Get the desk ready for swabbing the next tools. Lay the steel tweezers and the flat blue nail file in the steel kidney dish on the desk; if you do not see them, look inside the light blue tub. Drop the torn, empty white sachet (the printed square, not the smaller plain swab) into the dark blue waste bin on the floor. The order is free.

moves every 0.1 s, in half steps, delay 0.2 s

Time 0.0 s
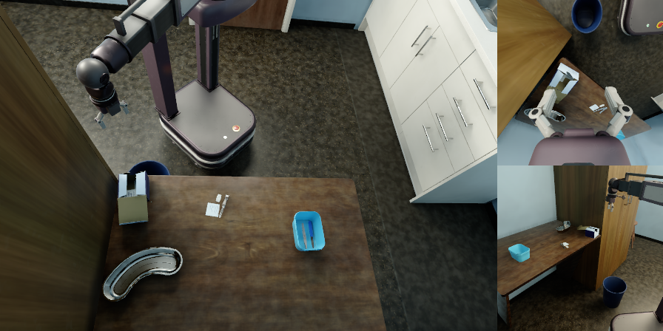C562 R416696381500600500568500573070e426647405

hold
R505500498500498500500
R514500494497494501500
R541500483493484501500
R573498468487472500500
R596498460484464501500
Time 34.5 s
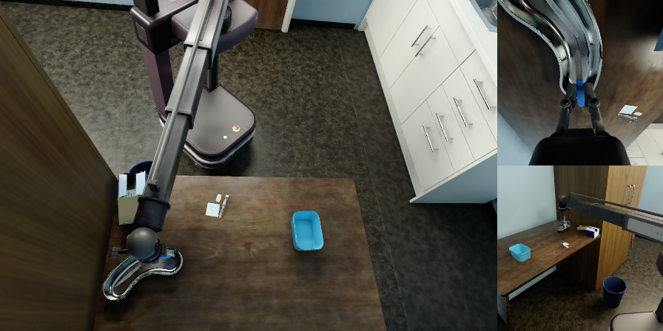C562 R454734285500600500487500599011e457685311

R500540500e497536501
R500552500e498544499
R500558500e498544499
R500558500e498544499
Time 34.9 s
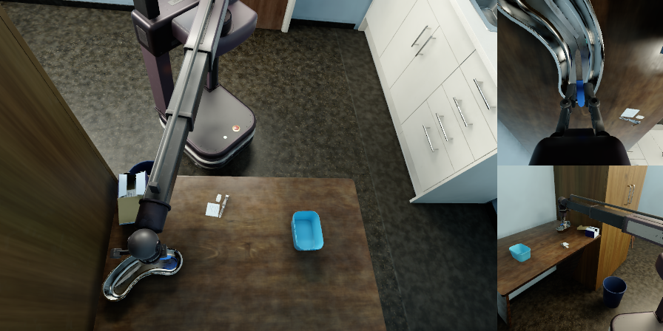C562 R454739285500600500487500599011e457690311

R500556500e498544499
R500554500e500544500
R500548500e500544500
R500532500e500532500
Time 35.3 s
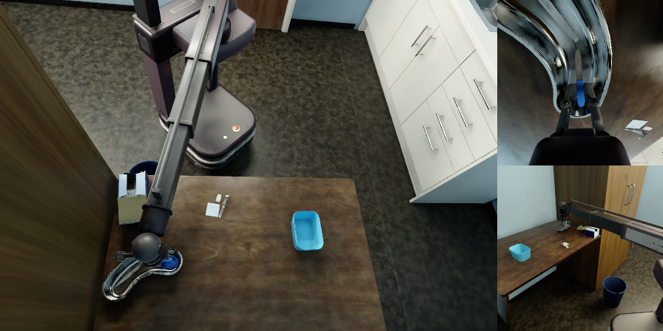C562 R454749285500600500487500599011e457700311

hold
hold
hold
hold
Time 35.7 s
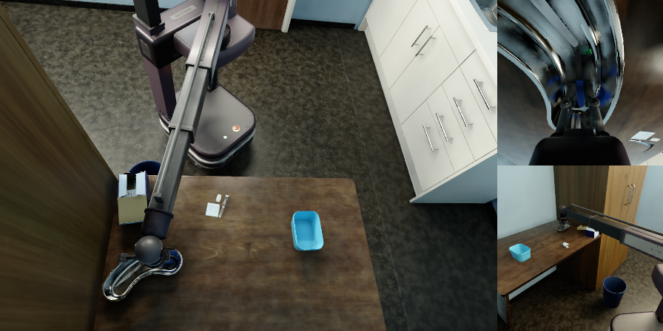C562 R454755285500600500487500599011e457707311

R501500498500500500510
R501500498500500500508
hold
hold
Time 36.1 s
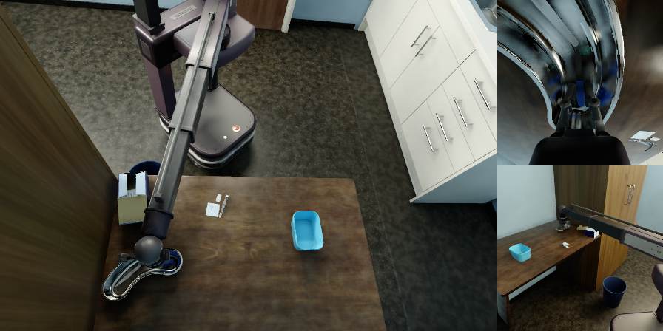C562 R454755285500600500487500599014e457707311

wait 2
R500500500499500502500
R502500501499498511500
R504496502497492528500
R506490501496488543500
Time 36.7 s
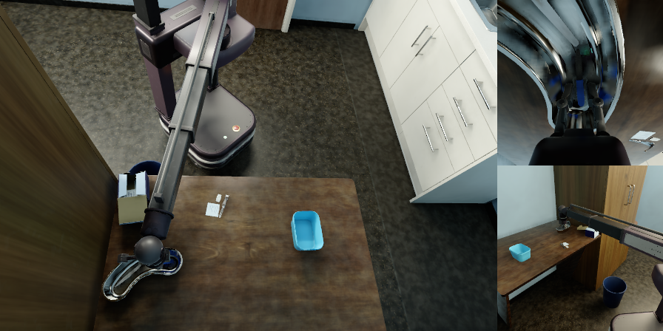C562 R454755285498600500487500599019e459707311

R505478503496484554500
R507468504498480560500
R511458508501474559500
R516452513502470556500
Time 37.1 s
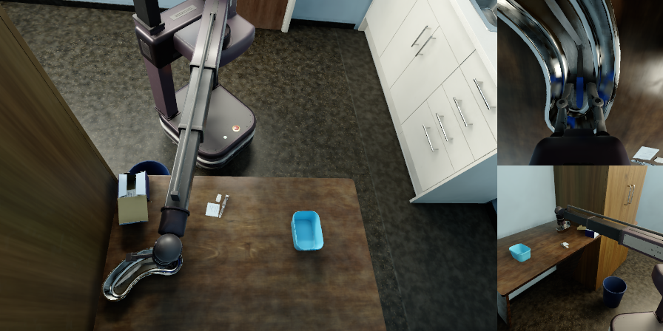C562 R455753285471595496479498598019e471707313

R525454526506460548500
R535462541510452537500
R546480558509444521500
R556496570506440505509
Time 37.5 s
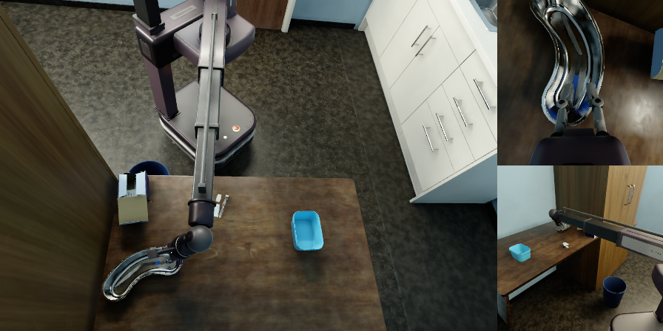C562 R460743290435574484456481588019e492707326

R560504579502438496500
R565504584496438491500
R567500587489440487500
R569494588482442486500
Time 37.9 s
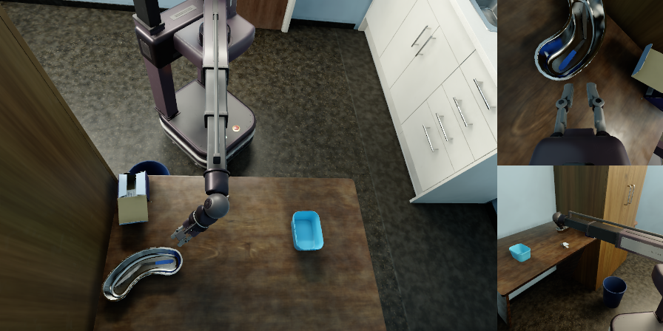C562 R470742303443572462427476564023e496707347

R566484585476448485500
R562476580473454486500
R550476565475466487500
R535478545481478488500
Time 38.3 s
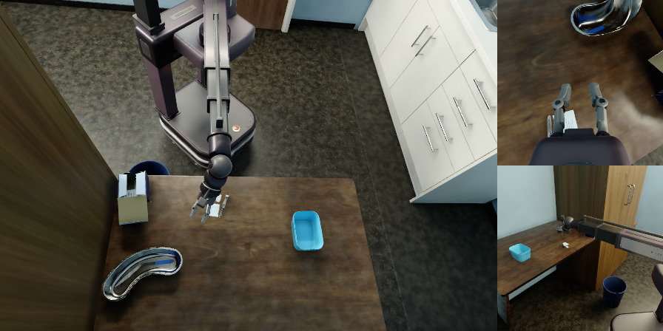C562 R487740324475568431404491525028e496707387

R521486525489488492500
R509494509496494495500
R502498501
hold
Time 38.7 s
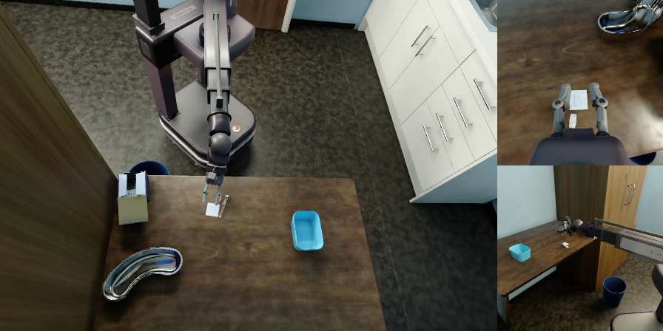C562 R494736333491560420401499511028e496707398

R500498500500500500500
hold
R500500500
R500510500e500510500
R500524500e500524500
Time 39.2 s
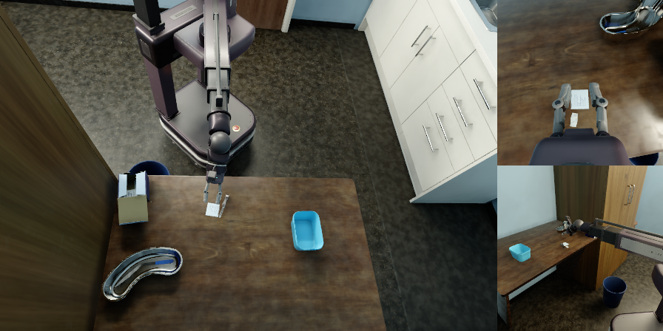C562 R493735333491559420401500511028e496707398

R500540500e500536500
R500552500e499544497
R500556500e500544496
R500554500e499544497
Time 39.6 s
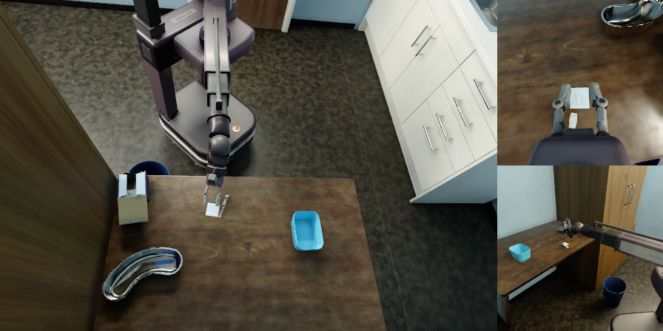C562 R494743333491560421401500511028e496714398

R500552500e500544500
R500550500e500544500
R500544500e501544503
R500528500e500536504
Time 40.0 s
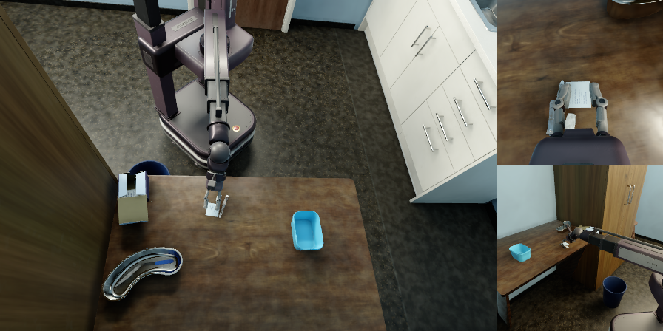C562 R493752333491561421401500511028e496721397

Re501516503
hold
hold
hold
